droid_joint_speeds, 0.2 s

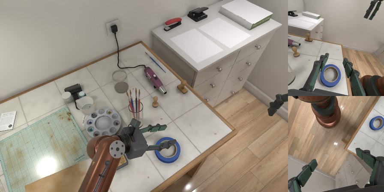R joints 107 39 -75 87 -74 93 -109, 510 23 1057, 0 0 -100, 0 100 0, 138. L joints -31 65 36 122 123 -56 125, 432 425 923, 53 -71 -47, -79 -61 2, 59. Torso joints 339. Camera 92 428 1617, 59 14 -80, 20 -98 -2

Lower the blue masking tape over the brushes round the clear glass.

[0.00, 0.00, 0.00, 0.00, 0.00, 0.00, 0.00, 0.00, -0.02, -0.14, -0.19, -0.07, -0.12, 0.06, -0.18, 0.29, 0.000]
